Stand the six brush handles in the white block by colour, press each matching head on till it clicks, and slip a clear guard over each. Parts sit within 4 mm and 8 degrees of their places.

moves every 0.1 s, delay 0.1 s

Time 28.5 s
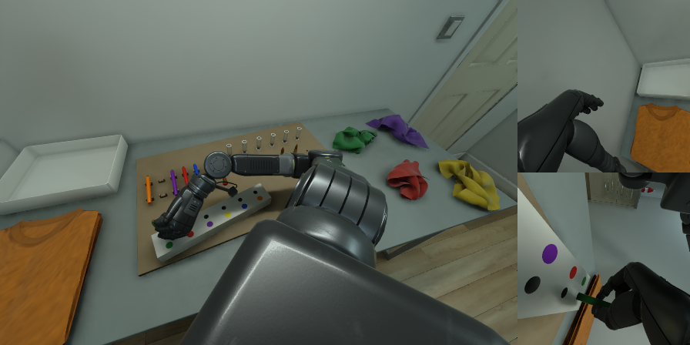C549 R446622304417554489514501401001t517534625i517556626m506545563r490543556l478542551e555602346 L374503263500600500587500451096t515512623i521394624m504394625r487393622l472396602e404515202 E439548

hold
R500499499
Rt503519493i502480492
R500501500500500500500
R500499500t502519493i498479490
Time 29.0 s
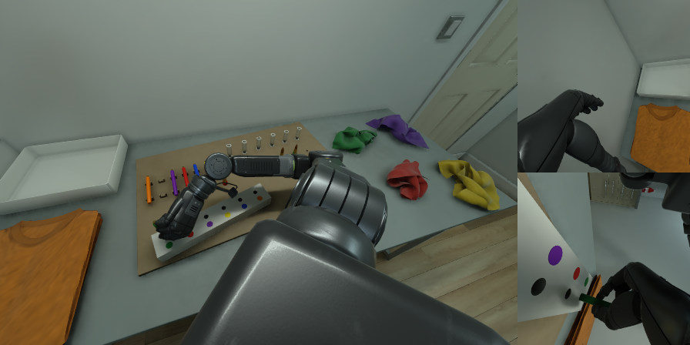C549 R446623304417554489514501401001t519535624i522557626m506545563r490543556l478542551e555602345 L374503263500600500587500451096t515512623i521394624m504394625r487393622l472396602e404515202 E439548

R499499500t504520493i491479490
Rt502513496i494488495
Rt496510496i500491496m500500501r500500501l500500501
Rt497511496i502490496
Rt497513495i502490495
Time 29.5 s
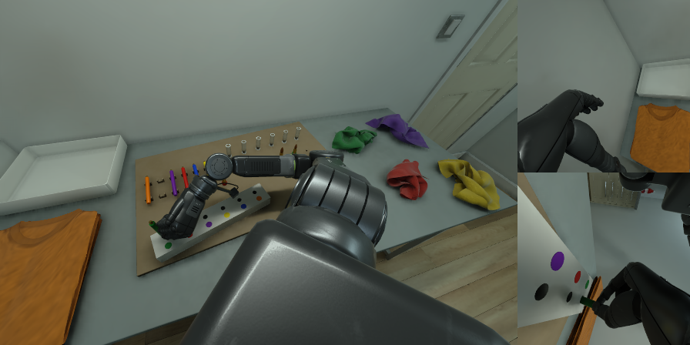C549 R446624304417555488514501401000t520539623i517550624m506545563r490543556l478542551e555602345 L374503263500600500587500451096t515512623i521394624m504394625r487393622l472396602e404515202 E439548

Ri502489495
R495497500t496507497i500495497m500499502r500499502l500500501
Rt496497500i499507501m500497504r500496504l501497503
Rt495489501i498515501m500499505r500499504l501498505
Rt495487502i498516502m500498505r500499507l500499503
R496498499t495488501i498514501m500499504l500500502
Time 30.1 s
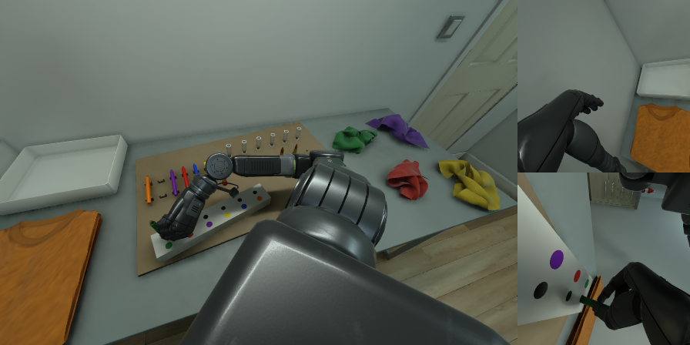C549 R446623304417554489514501401000t519536623i516556624m506543568r490540560l479539554e555602345 L374503263500600500587500451096t515512623i521394624m504394625r487393622l472396602e404515202 E439548

R500498499t498495500i499505500m500499503r500499504l500500502
R506495500t500499500i499500500r500500502
R512491501t501502500i500498500m500501502
R514486503499501499500l500500502
R514483505498503497500
